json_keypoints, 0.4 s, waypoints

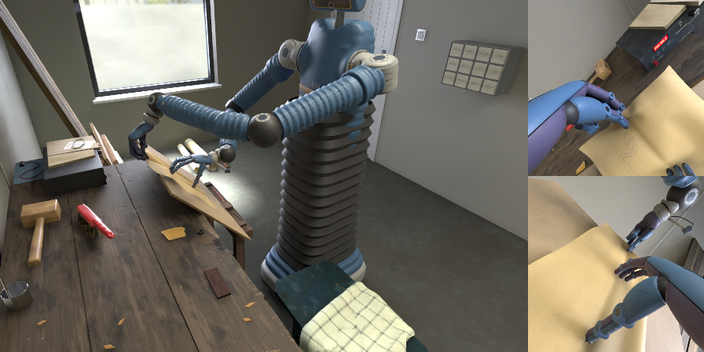R 643 -246 802, 74 -7 -67, 66 -6 75, 116, tips 15 -23 140, 23 111 142, 6 111 142, -11 112 137. L 795 -259 951, -7 2 -100, -99 9 7, 0, tips 15 -35 143, 25 -46 143, 7 -48 143, -9 -35 59. Camera 1142 1066 1569, -51 -71 -48, -81 58 1
{"right": {"points": [553.8, -238.4, 881.5, 598.0, -242.2, 750.8, 688.2, -250.5, 852.5], "thumb": [15.4, -23.4, 140.0], "index": [23.0, 110.9, 142.2], "middle": [6.1, 110.6, 141.7], "ring": [-10.5, 111.5, 137.5]}, "left": {"points": [803.3, -260.7, 1071.2, 785.5, -257.9, 952.1, 805.4, -259.7, 950.8], "thumb": [14.8, -35.2, 143.4], "index": [24.6, -45.6, 142.7], "middle": [6.9, -47.6, 142.7], "ring": [-8.8, -35.2, 59.1]}}

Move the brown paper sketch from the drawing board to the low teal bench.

{"right": {"points": [554.3, -238.4, 880.2, 599.2, -242.4, 749.8, 688.8, -250.6, 852.0], "index": [23.1, 110.7, 142.2], "middle": [6.0, 110.7, 141.6], "ring": [-10.6, 111.5, 137.5]}, "left": {"points": [803.5, -260.7, 1070.9, 785.6, -257.9, 951.9, 805.5, -259.7, 950.5], "thumb": [15.0, -44.1, 142.6], "index": [22.9, -41.6, 141.0], "middle": [6.5, -42.8, 140.3], "ring": [-8.8, -34.5, 59.6]}}
